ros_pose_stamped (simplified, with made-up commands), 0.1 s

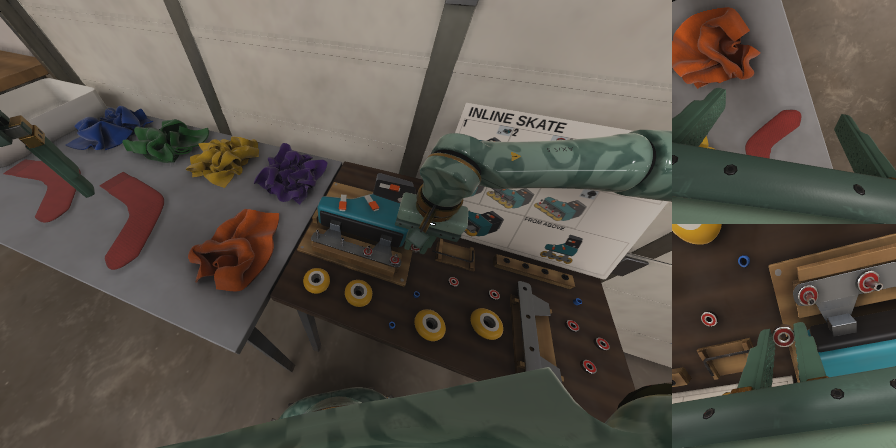R 397 -222 890, 0 -1 -100, 49 87 -1, 21. L 398 320 1109, 0 0 -100, -45 89 0, 110. Base. Camera 159 -12 1316, 60 -10 -80, -16 -99 0
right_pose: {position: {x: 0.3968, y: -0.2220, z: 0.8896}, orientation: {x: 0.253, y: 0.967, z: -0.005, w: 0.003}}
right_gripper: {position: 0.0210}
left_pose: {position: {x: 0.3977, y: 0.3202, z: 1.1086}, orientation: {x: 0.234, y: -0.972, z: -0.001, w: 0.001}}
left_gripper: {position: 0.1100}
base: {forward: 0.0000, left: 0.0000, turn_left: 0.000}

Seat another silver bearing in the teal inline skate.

right_pose: {position: {x: 0.4226, y: -0.1593, z: 0.8932}, orientation: {x: 0.253, y: 0.968, z: -0.002, w: 0.004}}
right_gripper: {position: 0.0000}
left_pose: {position: {x: 0.3980, y: 0.3203, z: 1.1085}, orientation: {x: 0.234, y: -0.972, z: 0.000, w: 0.002}}
base: {forward: 0.0000, left: -0.0001, turn_left: 0.000}
